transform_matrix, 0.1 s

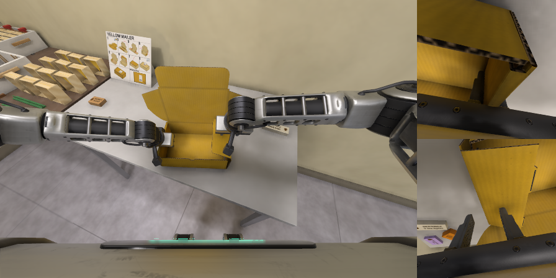R 443 -81 119, 42 -2 -91, 5 100 0, 47. L 457 185 22, 41 -2 -91, 5 100 0, 9. Base. Head 0 54. Camera 111 0 540, 58 0 -81, 0 -100 0
right matrix: -0.904 0.051 0.425 0.443 0.048 0.999 -0.020 -0.081 -0.425 0.003 -0.905 0.119; gripper: 0.047
left matrix: -0.913 0.051 0.405 0.457 0.048 0.999 -0.018 0.185 -0.406 0.003 -0.914 0.022; gripper: 0.009
base: 0.000 0.000 0.000
head: -0.002 0.948

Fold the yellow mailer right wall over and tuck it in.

right matrix: -0.905 0.051 0.422 0.445 0.047 0.999 -0.020 -0.067 -0.423 0.002 -0.906 0.100
left matrix: -0.906 0.052 0.419 0.458 0.047 0.999 -0.021 0.185 -0.420 0.001 -0.908 0.012; gripper: 0.008
